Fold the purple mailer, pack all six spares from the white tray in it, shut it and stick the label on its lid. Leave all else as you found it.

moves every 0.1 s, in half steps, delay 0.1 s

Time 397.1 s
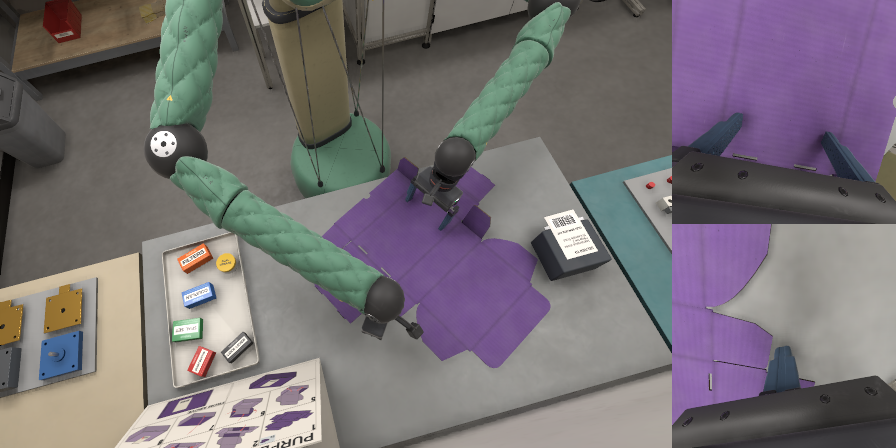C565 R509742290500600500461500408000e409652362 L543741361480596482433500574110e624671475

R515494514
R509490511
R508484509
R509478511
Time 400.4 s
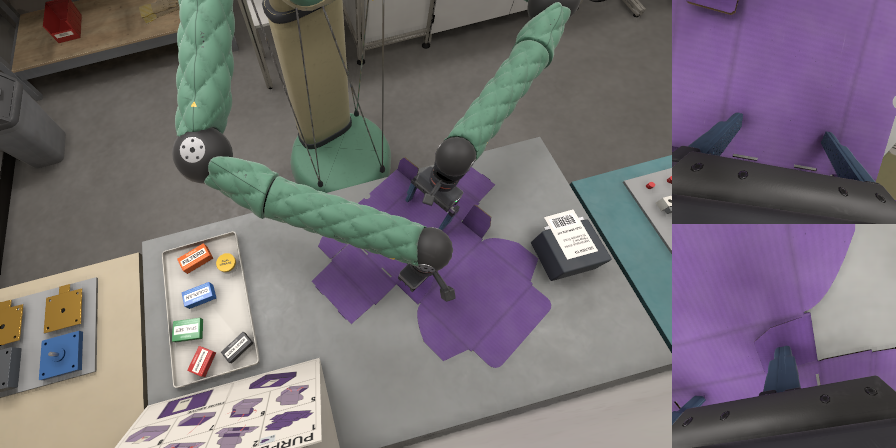C565 R534740315500600500426500433000e419658362 L543741361480596482433500574110e624672475

R498444501e501478492
R489408502e485468489
R470398508500498500500e467462489
R434432518500488500500e435470498
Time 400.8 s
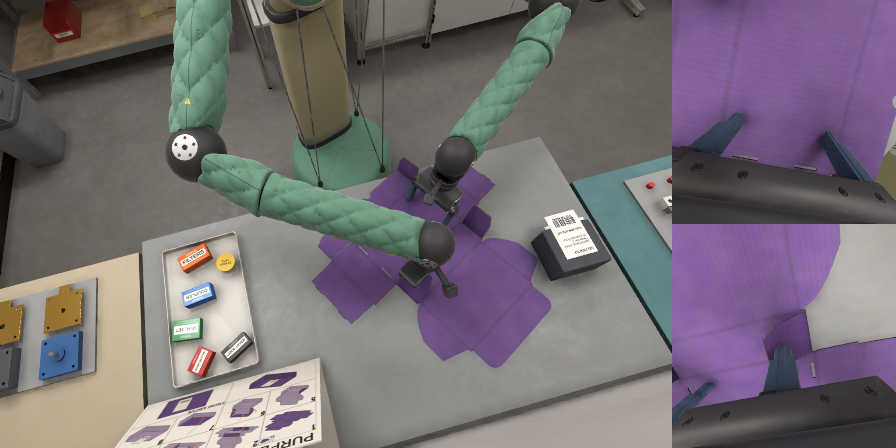C565 R533730315500600500426500433000e416653361 L543741361480596482433500574110e624671475

R396474527500478500500e406480510
R376512534501474502500e394490521
R374522535501474502500e395490525
R377528535501474502500
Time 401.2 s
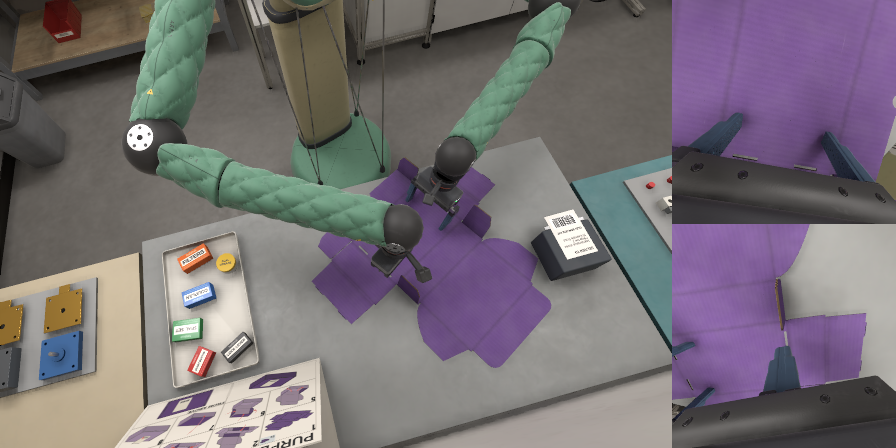C565 R514722319500600499435499424000e396647363 L543741361480596482433500574110e624671475

R377528535500474500500
R379526534502476499500
R379526534503476500500
R396532530501478502500
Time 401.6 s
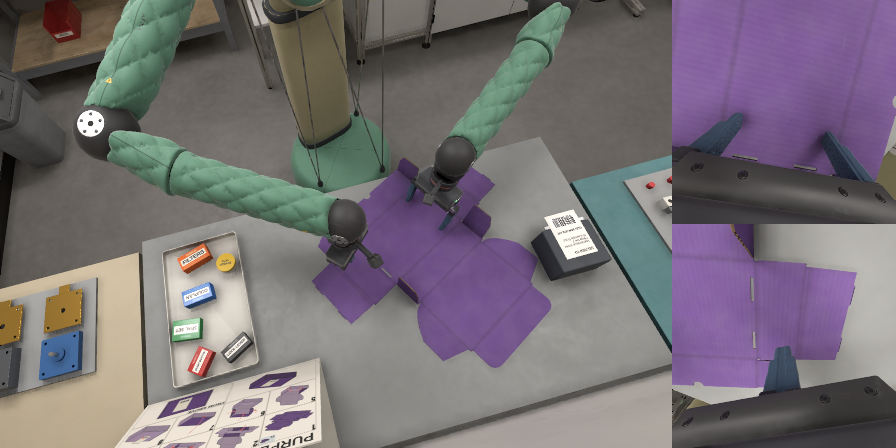C565 R488728326500600499450500413000e373644371 L543741361480596482433500574110e624672475

R418538524500484500500
R453544517500490500500e479500513
R480540507
R500526503
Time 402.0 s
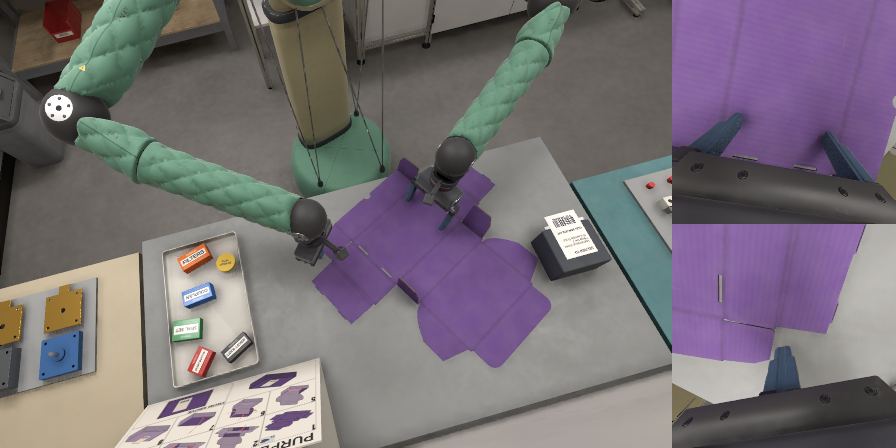C565 R471736331501600500461500408000e360641377 L543741361480596482433500574110e624672475

hold
hold
hold
hold
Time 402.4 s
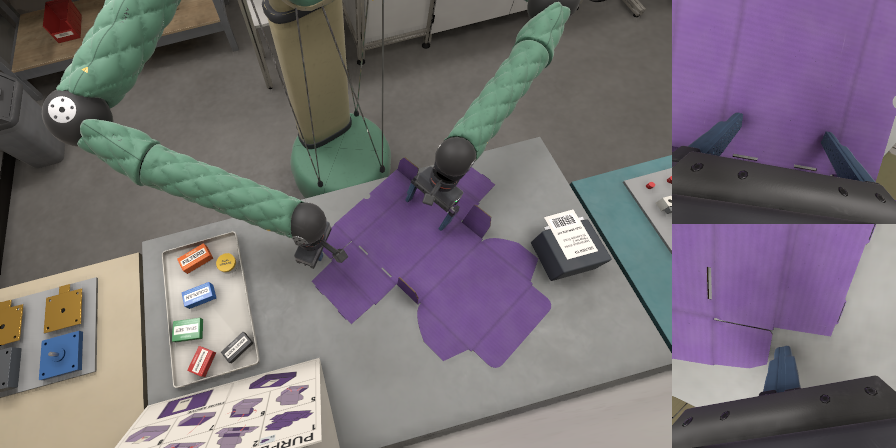C565 R470740331500600500461500408000e360642377 L543741361480596482433500574110e624672475

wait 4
R501498502
hold
hold
R501498502
hold
R501498502
R504506502
R505514503
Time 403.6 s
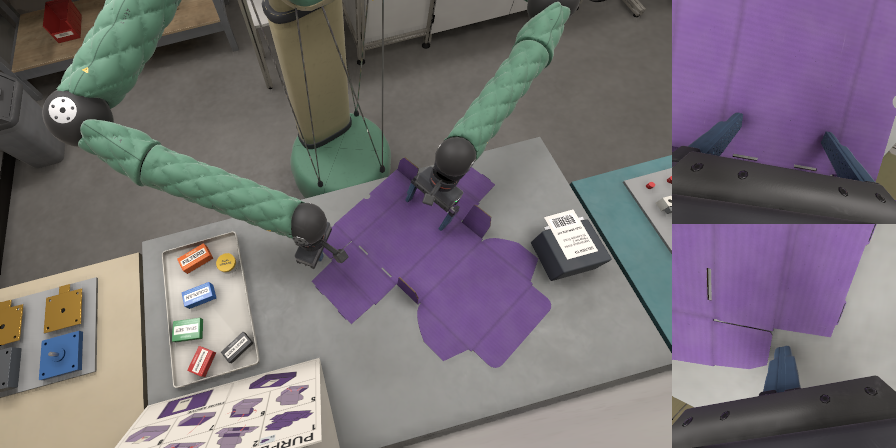C565 R471740331500600500461500408000e361642377 L543741361480596482433500574110e624672475

R512512511
R516502515
R515496514
R511494509
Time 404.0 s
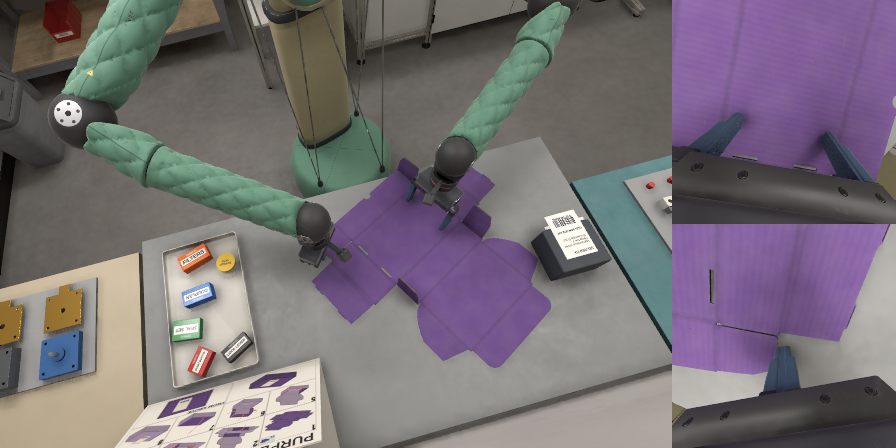C565 R473742332500600499461499408000e362644377 L543741361480596482433500574110e624672475

R511486509
R511478509
R512472511
R513472512500500497500
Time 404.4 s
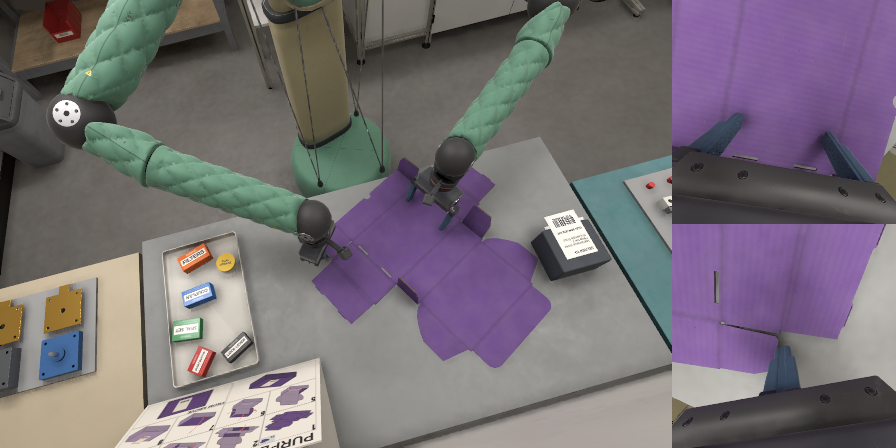C565 R473740333499600499461499408000e362643376 L543741361480596482433500574110e625671475

R512478511488500486500
R512484511478498474500
R509488511468500467500
R509488511467508462500
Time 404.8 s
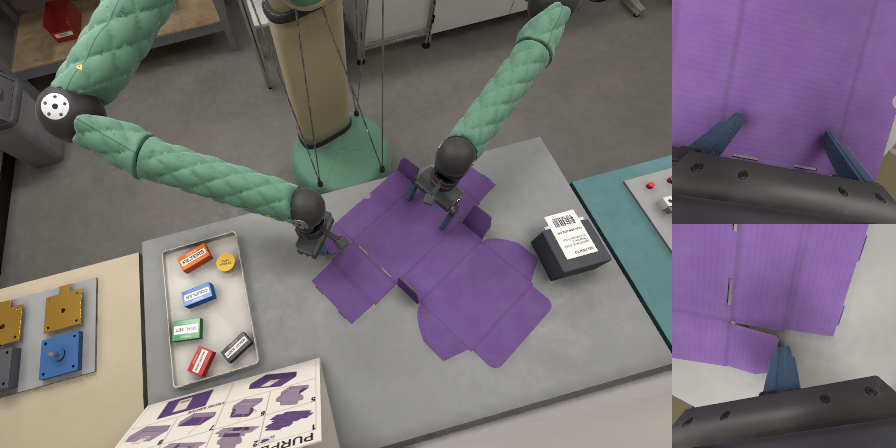C565 R474736333509599487461492408000e357641379 L543741361480596482433500574110e625671475

R510492515481530463500
R510492518500554466500
R510494518516566467500e488502510
R511494519529560469500e492500507
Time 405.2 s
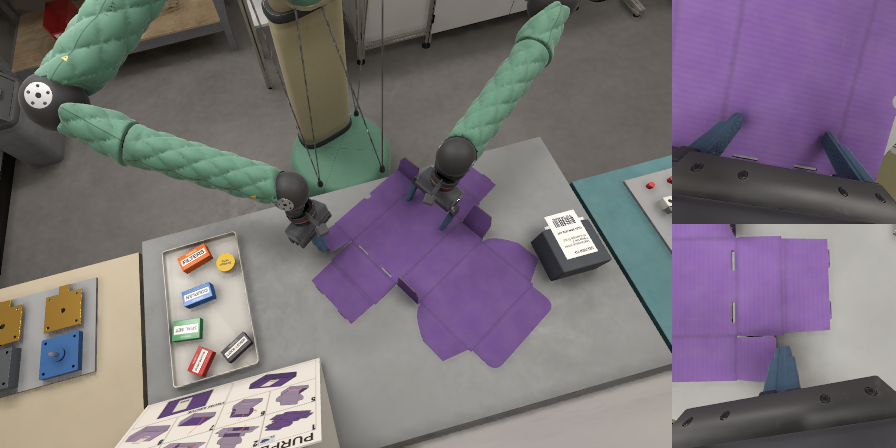C565 R474734335526592471435494424000e348640386 L543741361480596482433500574110e625671475

R516488521534536475500
R522482526534510487500
R532480533532492504500
R543484540532484522500
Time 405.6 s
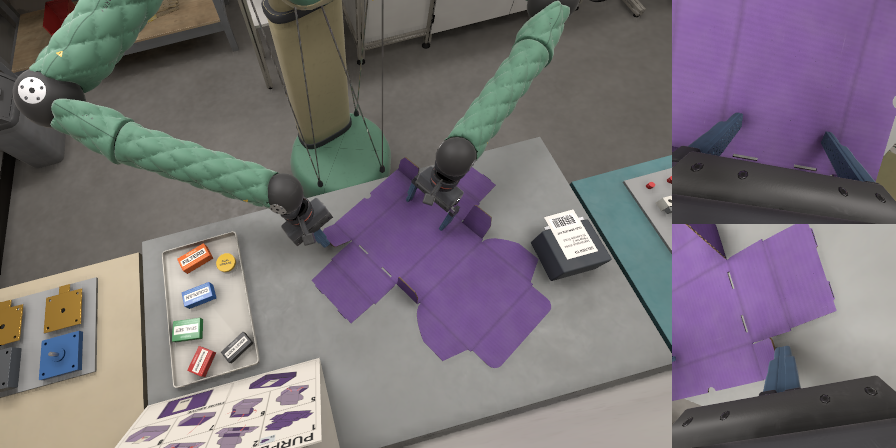C565 R477730338532593485421518441000e346638387 L543741361480596482433500575110e624671475

R550488542526480533500
R556496549519480534500
R560510557508486530500
R554526553498496525500
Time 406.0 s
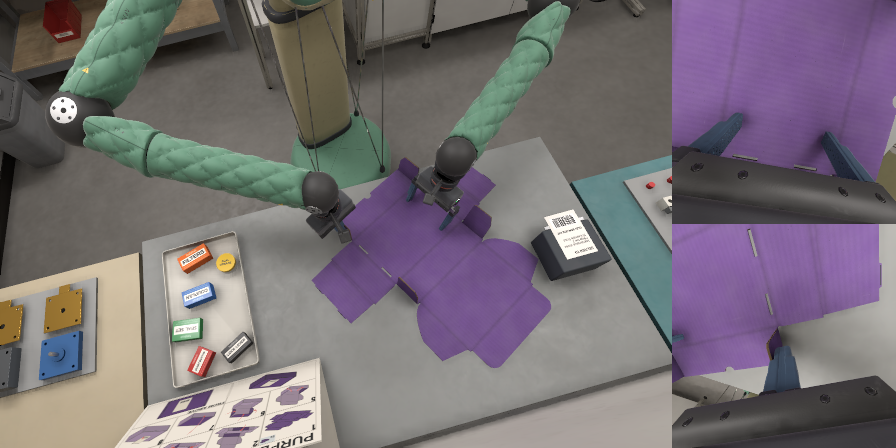C565 R487729347513599505426512434000e360644378 L543741361480596482433500575110e624671475

R546540547493500519500e576540474
R533544532492500512500
R520538520
R509528511
